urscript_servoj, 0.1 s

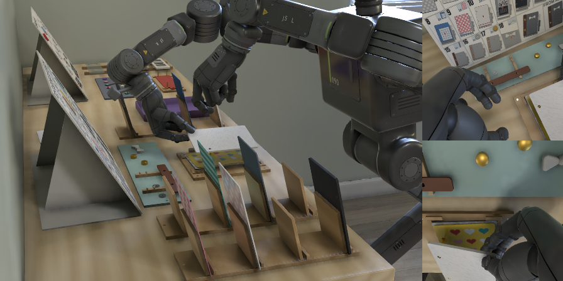R joints 107 19 -116 61 -37 93 -104, 479 -55 63, -79 56 -26, 10 -29 -95, 0, tips 15 39 124, 24 52 125, 6 52 125, -10 43 56, -22 41 51. L joints 123 49 -94 113 98 -74 75, 459 120 186, -29 -34 -89, -95 -2 31, 34, tips 15 -23 124, 24 -71 125, 7 -71 125, -10 -40 66, -21 -39 59. Torso joints 191. Base. Camera 825 1295 531, -27 -90 -33, -96 29 0
servoj([1.8703, 0.3286, -2.0201, 1.0676, -0.6453, 1.6243, -1.8234]) # right
rq_move(255) # right
set_thumb([0.015, 0.039, 0.124]) # right
set_index([0.024, 0.052, 0.125]) # right
set_middle([0.006, 0.052, 0.125]) # right
set_ring([-0.010, 0.043, 0.056]) # right
set_little([-0.022, 0.041, 0.051]) # right
servoj([2.1382, 0.8591, -1.6387, 1.9656, 1.7149, -1.2980, 1.3135]) # left
rq_move(166) # left
set_thumb([0.015, -0.023, 0.124]) # left
set_index([0.024, -0.071, 0.125]) # left
set_middle([0.007, -0.071, 0.125]) # left
set_ring([-0.010, -0.040, 0.066]) # left
set_little([-0.021, -0.039, 0.059]) # left
set_torso([0.191])
set_base([0.000, 0.000, 0.0000])

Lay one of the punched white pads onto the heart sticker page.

servoj([1.8581, 0.3263, -2.0170, 1.0578, -0.6477, 1.6238, -1.8422]) # right
set_thumb([0.021, 0.075, 0.104]) # right
set_index([0.019, 0.033, 0.116]) # right
set_middle([0.005, 0.032, 0.111]) # right
set_little([-0.021, 0.041, 0.051]) # right
rq_move(165) # left
set_thumb([0.015, -0.022, 0.124]) # left
set_little([-0.022, -0.039, 0.059]) # left
set_base([0.000, 0.000, -0.0002])
